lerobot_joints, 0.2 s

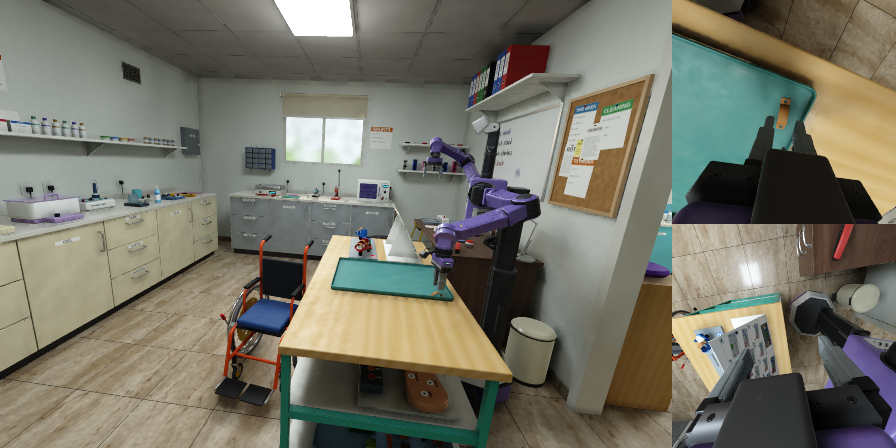R joints 156 52 64 112 90 128 -100, 360 -200 461, 0 0 -100, -94 -35 0, 94. L joints 90 125 69 99 -71 -81 -153, 198 657 57, 0 0 -100, -47 88 0, 28. Torso joints 823. Base. Camera 164 1808 523, 39 -89 -22, -91 -41 5
{"right_j1.pos": 155.6, "right_j2.pos": 51.7, "right_j3.pos": 64.2, "right_j4.pos": 112.3, "right_j5.pos": 89.8, "right_j6.pos": 128.2, "right_j7.pos": -99.7, "right_grip.pos": 100, "left_j1.pos": 89.8, "left_j2.pos": 124.8, "left_j3.pos": 68.6, "left_j4.pos": 99.5, "left_j5.pos": -70.6, "left_j6.pos": -81.3, "left_j7.pos": -153.4, "left_grip.pos": 30, "t1.pos": 823.5, "forward.pos": 0.0, "left.pos": 0.0, "turn_left.pos": 0.0}

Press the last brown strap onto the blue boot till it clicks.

{"right_j1.pos": 155.6, "right_j2.pos": 51.7, "right_j3.pos": 64.2, "right_j4.pos": 112.2, "right_j5.pos": 89.8, "right_j6.pos": 128.2, "right_j7.pos": -99.6, "right_grip.pos": 100, "left_j1.pos": 90.9, "left_j2.pos": 123.2, "left_j3.pos": 64.5, "left_j4.pos": 97.8, "left_j5.pos": -72.5, "left_j6.pos": -77.2, "left_j7.pos": -154.6, "left_grip.pos": 30, "t1.pos": 823.4, "forward.pos": 0.0, "left.pos": 0.0, "turn_left.pos": 0.0}
